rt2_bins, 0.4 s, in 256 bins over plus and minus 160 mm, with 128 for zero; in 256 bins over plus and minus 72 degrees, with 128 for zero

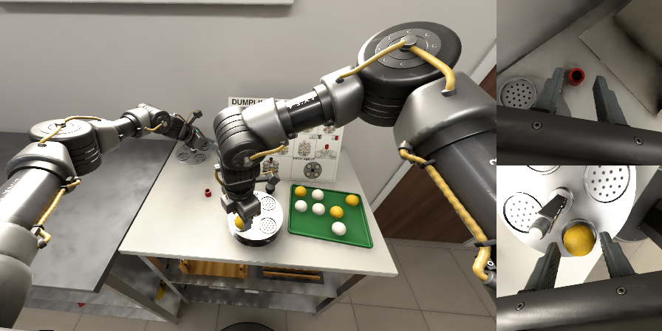R 412 53 104, 1 0 -100, -78 -62 0, 50. L 773 216 60, 44 -56 -71, -79 -62 0, 38. Base. Camera 132 8 583, 71 7 -70, 9 -100 0

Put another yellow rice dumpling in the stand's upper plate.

0 160 94 142 128 128 125 138 128 128 128 128 128 128 168 128 128 128
